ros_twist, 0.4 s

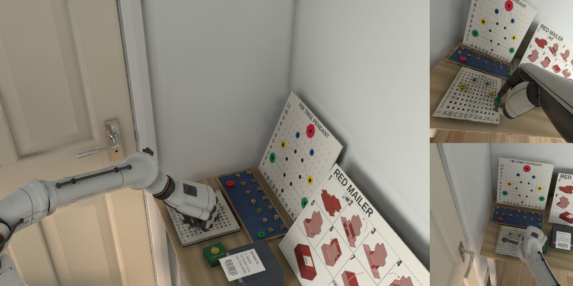R 564 -98 66, 12 7 -99, 66 -75 2, 5, tips 21 46 177, 22 83 179, 9 62 97, -14 59 86, -30 57 78. Base. Camera -246 -789 1169, 63 48 -61, 60 -80 -2

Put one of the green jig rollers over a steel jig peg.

twist: {linear: {x: -0.016, y: 0.004, z: -0.008}, angular: {x: 0.00, y: 0.00, z: -0.02}}
gripper: {position: 0.000}
thumb: {thumb_x: 0.000, thumb_y: 0.000, thumb_z: 0.000}
index: {index_x: 0.000, index_y: 0.000, index_z: 0.000}
middle: {middle_x: 0.000, middle_y: 0.000, middle_z: 0.000}
ring: {ring_x: 0.000, ring_y: 0.000, ring_z: 0.000}
little: {little_x: 0.000, little_y: 0.000, little_z: 0.000}
cmd_vel: {linear: {x: 0.000, y: 0.000}, angular: {z: 0.000}}
